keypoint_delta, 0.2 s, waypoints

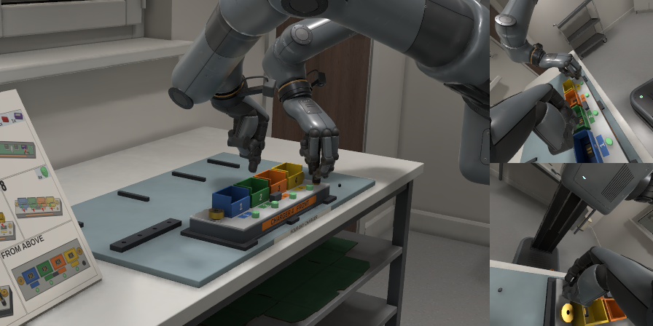R 153 402 1491, 1 100 0, 52 0 -85, 11, tips 17 33 124, 25 60 125, 6 61 125, -13 40 66. L 20 355 1330, 0 100 0, -40 0 -92, 0, tips 24 -44 81, 23 -47 124, 6 -44 75, -13 -40 67. Base. Camera 476, 1 26 97, 100 -4 0

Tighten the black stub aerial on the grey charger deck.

R500502500505500491494500509t501515494i500492497m500493497r500500499 Lt500500499i500500500m500500500r500500500 B500500500
